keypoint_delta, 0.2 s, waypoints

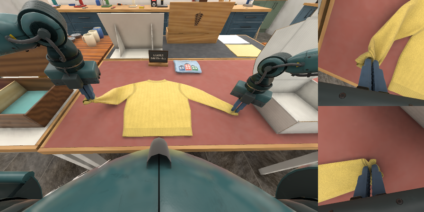R 344 366 303, -1 100 1, 76 1 -65, 5. L -243 257 275, -12 99 11, 97 9 21, 2. Base. Head 0 49. Camera 381, 0 75 66, 100 0 0

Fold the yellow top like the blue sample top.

R500504501498500501505500495 L556492485484497505492495515 B499500500
